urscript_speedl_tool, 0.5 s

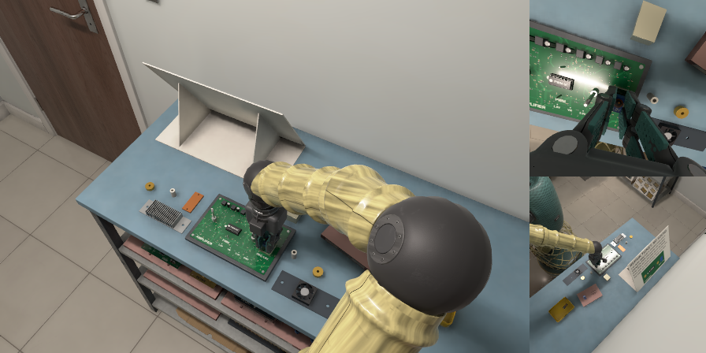R -18 940 532, 0 100 -1, 87 -1 -50, 15. Base. Camera 997, -2 79 61, 100 3 0

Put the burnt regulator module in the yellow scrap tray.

speedl(in_tool([0.020, 0.115, -0.041, -0.01, 0.01, 0.48]), a=5)
rq_move(255)
set_base([0.000, 0.000, 0.000])
